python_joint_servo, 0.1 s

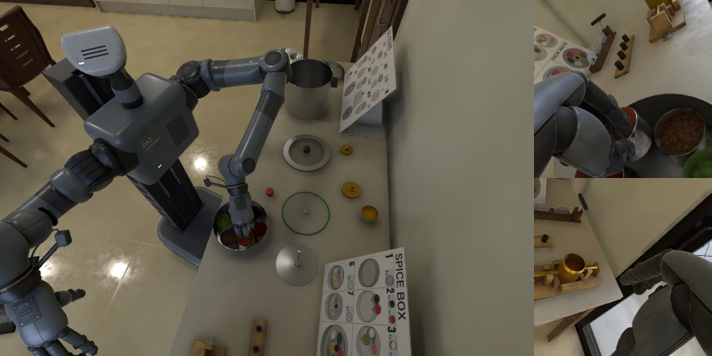R joints -33 75 70 134 78 -103 50, 355 -486 308, 0 0 -100, 83 -55 0, 96, tips 17 -13 122, 29 106 123, 6 107 125, -18 107 121. L joints 94 48 -89 115 -126 41 -118, 455 -98 75, 12 -13 -98, -69 70 -18, 0, tips 17 -42 121, 24 -58 123, 6 -55 122, -14 -43 56. Torso joints 560. Base. Camera 727 -327 898, -31 45 -84, 87 50 -5
right.servo_j([-0.569, 1.312, 1.227, 2.339, 1.361, -1.804, 0.867])
right.gripper.move(0.096)
right.move_thumb(0.017, -0.013, 0.122)
right.move_index(0.029, 0.106, 0.123)
right.move_middle(0.006, 0.107, 0.125)
right.move_ring(-0.018, 0.107, 0.121)
left.servo_j([1.636, 0.845, -1.556, 2.005, -2.198, 0.724, -2.062])
left.gripper.move(0.000)
left.move_thumb(0.017, -0.042, 0.121)
left.move_index(0.024, -0.058, 0.123)
left.move_middle(0.006, -0.055, 0.122)
left.move_ring(-0.014, -0.043, 0.056)
torso.move(0.560)
base.move(0.000, 0.000, 0.000)

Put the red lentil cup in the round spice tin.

left.servo_j([1.597, 0.826, -1.566, 1.999, -2.265, 0.721, -2.032])
left.move_thumb(0.023, -0.071, 0.105)
left.move_index(0.023, -0.041, 0.116)
left.move_middle(0.006, -0.041, 0.114)
left.move_ring(-0.013, -0.043, 0.056)
